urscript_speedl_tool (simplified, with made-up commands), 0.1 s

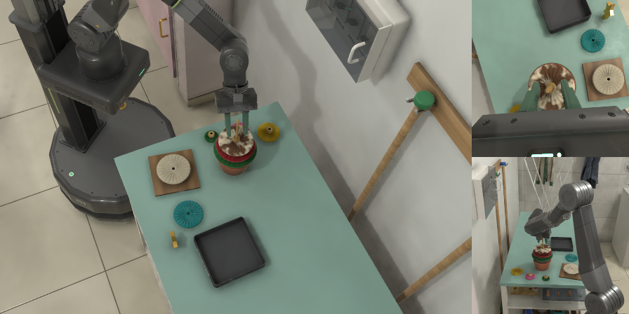R 69 1261 802, 8 89 -45, -99 0 -16, 36. Base. Camera 1454, 5 87 49, 100 -5 0

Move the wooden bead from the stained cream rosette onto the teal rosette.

speedl(in_tool([-0.034, 0.000, 0.066, 0.01, -0.02, -0.08]), a=5)
rq_move(172)
set_base([0.000, 0.000, 0.00])
